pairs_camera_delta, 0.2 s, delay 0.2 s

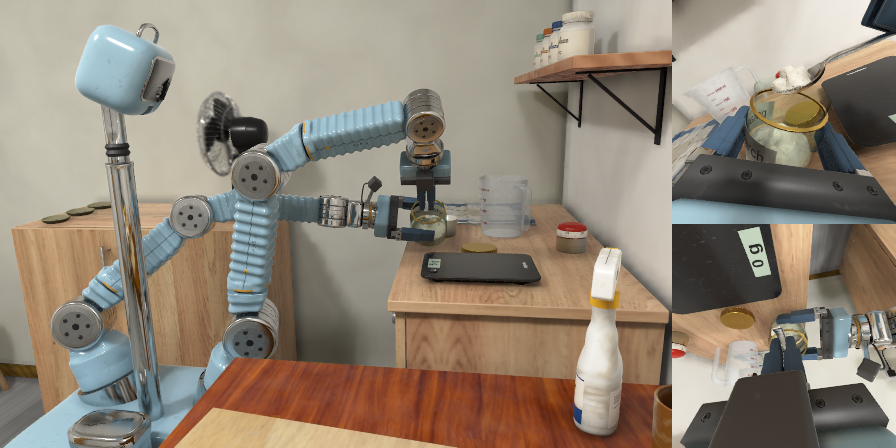R 188 -47 1090, 15 64 75, -98 0 20, 7. L 214 -8 1210, 99 9 -9, -13 74 -66, 83. Camera 341, -4 -97 -22

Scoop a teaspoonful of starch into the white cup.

R: position x=-4 y=-4 z=-23 rotation rx=+2.2 ry=-0.5 rz=-0.4 grip=-7 | L: position x=+0 y=+0 z=+0 rotation rx=-1.1 ry=+0.0 rz=+0.2 grip=-10
